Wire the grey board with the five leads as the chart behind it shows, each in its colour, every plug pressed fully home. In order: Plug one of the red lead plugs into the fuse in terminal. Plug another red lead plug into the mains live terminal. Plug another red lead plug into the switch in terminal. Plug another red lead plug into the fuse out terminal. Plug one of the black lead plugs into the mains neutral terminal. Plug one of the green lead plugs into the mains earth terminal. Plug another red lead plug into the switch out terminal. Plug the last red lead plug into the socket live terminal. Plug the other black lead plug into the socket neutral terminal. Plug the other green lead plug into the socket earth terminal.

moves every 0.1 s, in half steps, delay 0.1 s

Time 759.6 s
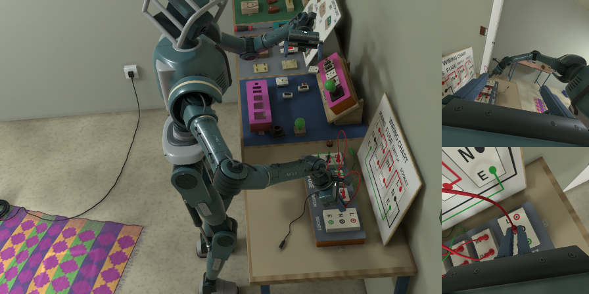C542 R569843547546589496481505402009e480769517 L547768660486507401402487513110e500808742

R523530495489498473500
R509522498494500484500
R501508499497500494500
hold
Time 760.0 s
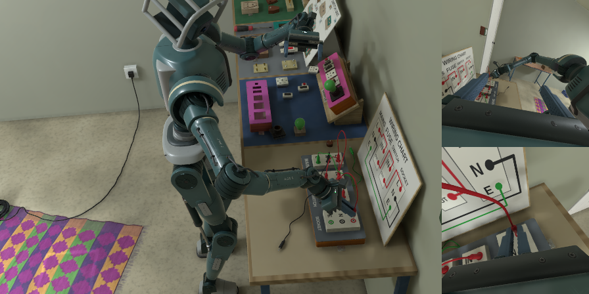C542 R577848546570570489484500401009e481774518 L547768660486507401402487513110e500808742

hold
R499508499501498501500
R499512496503494503500
R497512497
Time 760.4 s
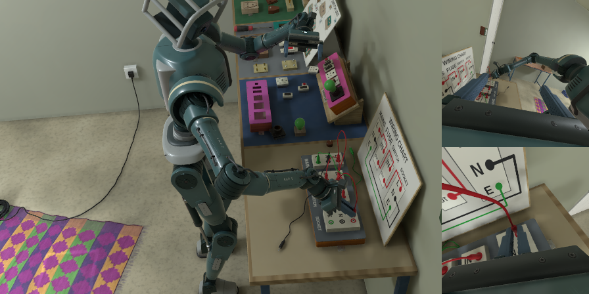C542 R577849546570571490485500401009e481774518 L547768660486507401402487513110e500808742

R499510499
R500512500
R500512500
hold
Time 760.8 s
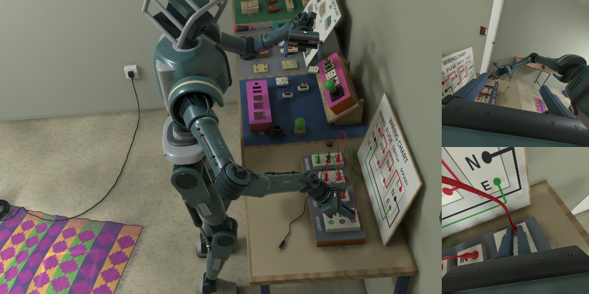C542 R577851545570571492487501401009e481774518 L547768660486507401402487513110e500808742

hold
hold
R496522498501500504500
R493536495501502507500
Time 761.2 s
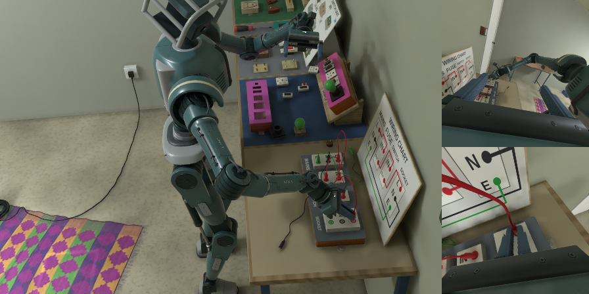C542 R577852545570571492487501401009e481775518 L547768660486507401402487513110e500808742

R490544495501502510500e514506506
R488544495e514504506
R488550495499500511500e511510506
R486554494e511512506
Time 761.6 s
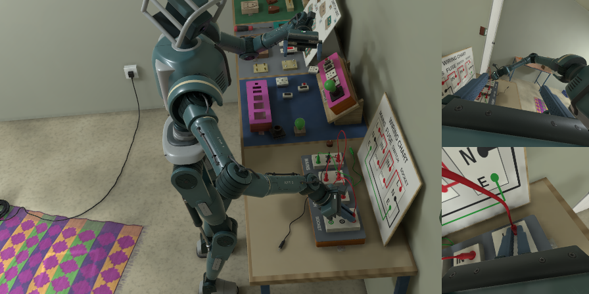C542 R577854545570571492487502401009e483775519 L547768661486506401402487513110e500808742

R486554494501502513500
hold
hold
R492530497500500508500
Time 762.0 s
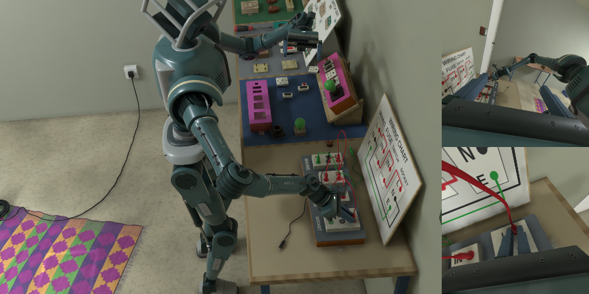C542 R577855545570571492487501401009e483775519 L547768661486506401402487513110e500808742

R497514500500500503500
R500504500501500501500
R501498501500500500500
hold
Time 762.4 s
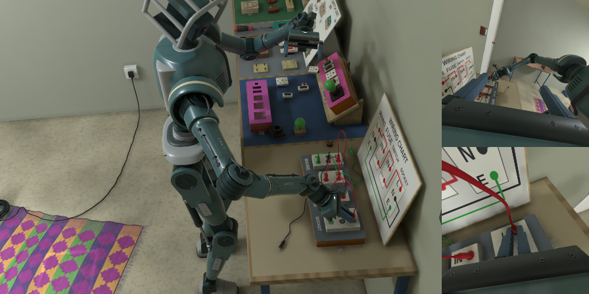C542 R577855545570571491487501401009e482775519 L547768660486507401402487513110e500808742

hold
R502500514501500499512
R500504527
R497504524
R493500517
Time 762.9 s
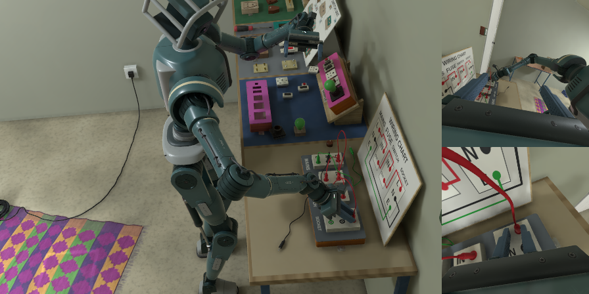C542 R577855547570571490485501401022e483776519 L547768660486507401402487513110e500808742

R476486519
R458466522
R444434524
R441414510497498503500
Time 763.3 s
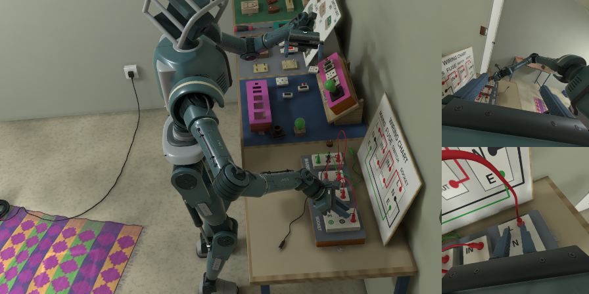C542 R571850550570571492487502401021e480774517 L547768660486507401402487513110e500808742

R453426502488494514500
R458444498477490526500
R453462496468484537500
R445476493464478543500
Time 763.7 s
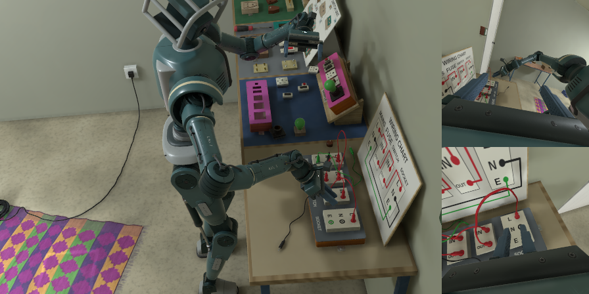C542 R560834550561578486493487401021e470767514 L547768660486507401402487513110e500808742

R441492489465476548500
R438502486466476549500
R438510486469476549500
R437516484472476550500
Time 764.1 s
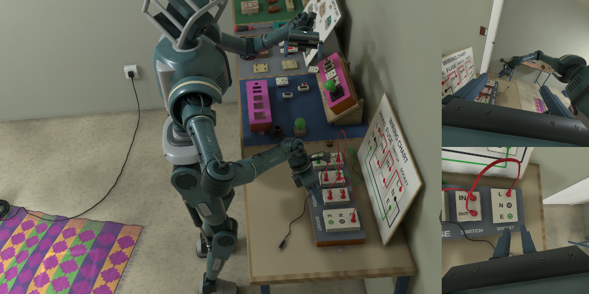C542 R547833547536589472521463409021e472765514 L547768660486507401402487513110e500808742

R437524484473476551500e527498506
R436530483475476553500e529504509
R440532481478476553500e529508509
R440538481482476554500e532512512
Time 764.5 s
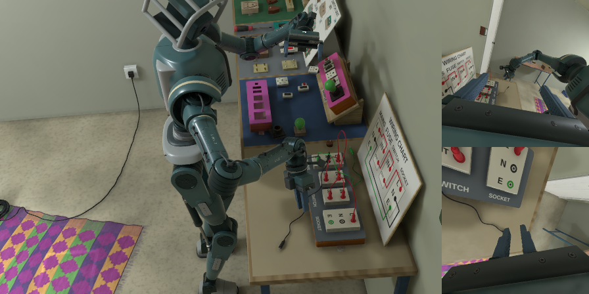C542 R533838543508590457552460425021e477766515 L547768660486507401402487513110e500808742

R443540482484476554500e535516515
R446546482486478556500e537526517
R453554481487478557500e544530522
R461556481490480555500
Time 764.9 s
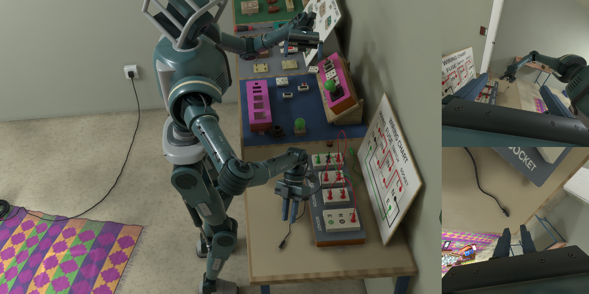C542 R521848538480581445578479442021e484770518 L547768660486507401402487513110e500808742

R472548484495486542500
R486538488499492525500
R495522494499496511500
hold
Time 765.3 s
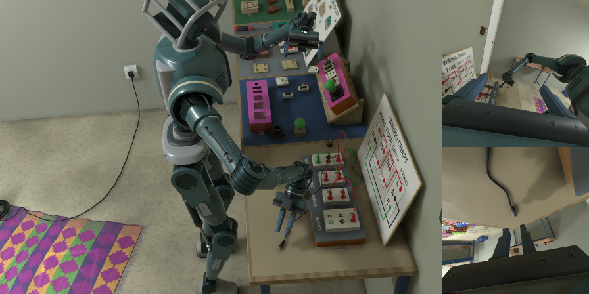C542 R516857535465571439587499450021e492776523 L547768660486507401402487513110e500808742

R500500500
hold
R501504499
R499524493500496500500
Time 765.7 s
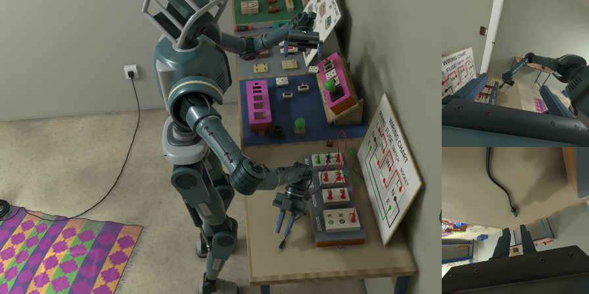C542 R516858534465571438587500451021e492776523 L547768660486507401402487513110e500808742

R496546487501492501500
R496546487
R498534489
R499522493
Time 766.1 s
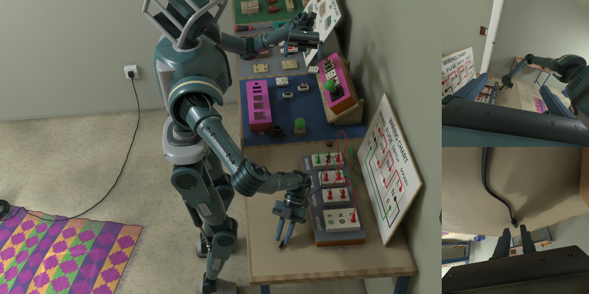C542 R516867532466571438588501453021e493779525 L547768660486507401402487513110e500808742

R500516497
R501508499
hold
hold
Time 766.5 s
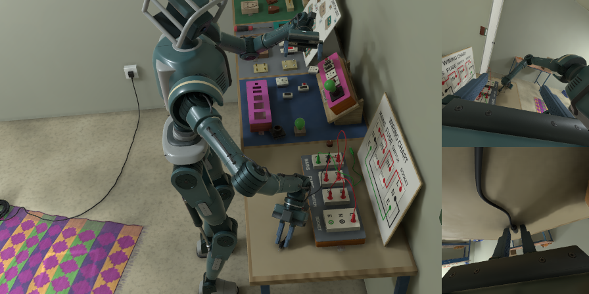C542 R516869532466571438588501453021e493781526 L547768660486507401402487513110e500808742

R500502500500498500479
hold
R501500499501500499500
hold
hold
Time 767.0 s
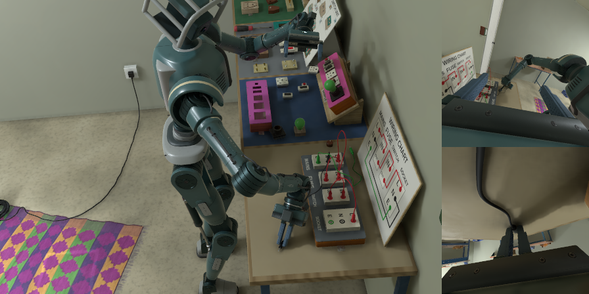C542 R516869532467571437589501454010e493781525 L547768660486507401402487513110e500808742

hold
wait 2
R501478501
R507452502502502496500
R522430507503510476500
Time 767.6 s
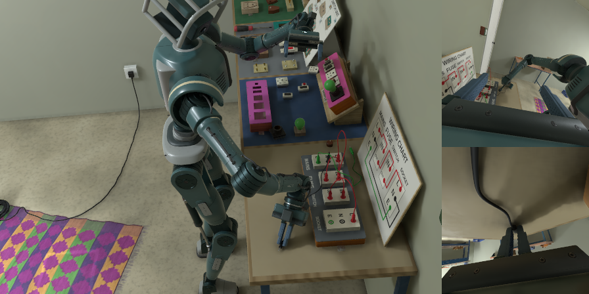C542 R516867532467571438589501454010e492780525 L547768660486507401402487513110e500808742

R539416510505516455500
R549418512507520445500
R555428513510524445500
R562436514513526445500
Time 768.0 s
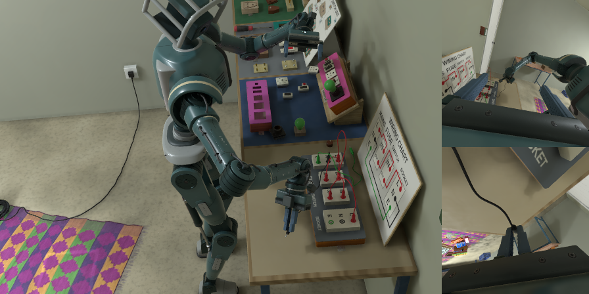C542 R522852533480580443582482446010e483771518 L547768660486507401402487513110e500808742

R564444515516524446500
R566452516518524446500
R566462516520526447500
R567470515521526449500
